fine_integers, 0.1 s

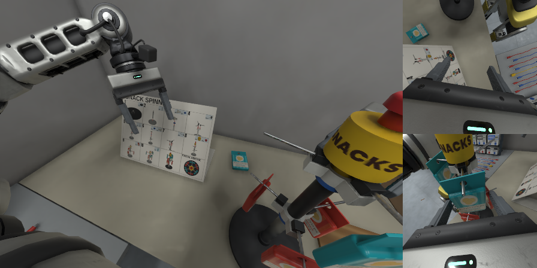R 338 -164 318, -65 64 -42, 70 72 0, 86. L 347 244 303, -21 -37 -91, -87 50 0, 86. Base. Head 20 40. Camera 120 29 503, 72 26 -64, 34 -94 0
33825,-16418,31773,-7662,-18891,-4964,8585,34730,24390,30310,13717,-23779,3025,8584,0,0,0,3477,6996

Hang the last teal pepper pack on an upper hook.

34184,-16819,31774,-7661,-18892,-4952,8585,35102,23266,29816,14630,-23428,3126,8984,-10,-1,0,3468,6991
